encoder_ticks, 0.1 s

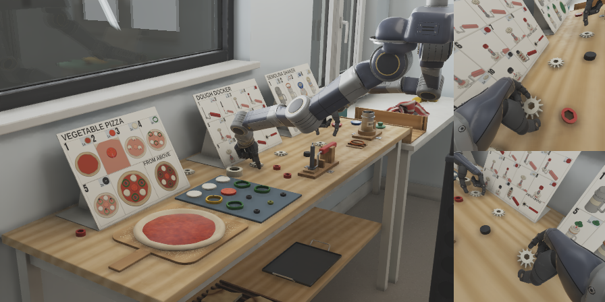R joints 70 53 -81 63 90 -57 -32, 526 -346 58, -11 33 -94, 95 31 0, 35, tips 15 12 124, 15 81 126, 7 43 74, -10 40 66, -21 39 59. L joints 8 56 -57 23 91 -52 -45, 625 46 15, -23 -26 -94, -74 68 0, 35, tips 15 -12 124, 15 -81 125, 6 -44 74, -10 -40 66, -21 -39 60. Torso joints 708. Base. Camera -451 1774 713, 55 -78 -31, -82 -57 0
2845,2653,1125,2764,3074,1404,1683,35,15,12,124,15,81,126,7,43,74,-10,40,66,-21,39,59,2144,2686,1401,2314,3081,1451,1533,35,15,-12,124,15,-81,125,6,-44,74,-10,-40,66,-21,-39,60,708,0,0,2048

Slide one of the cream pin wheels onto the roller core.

2844,2653,1125,2763,3074,1404,1682,35,15,13,124,15,81,126,7,43,75,-10,41,66,-21,39,59,2136,2689,1406,2299,3085,1453,1523,35,15,-12,124,15,-81,125,6,-44,74,-10,-40,66,-21,-39,60,708,0,0,2048
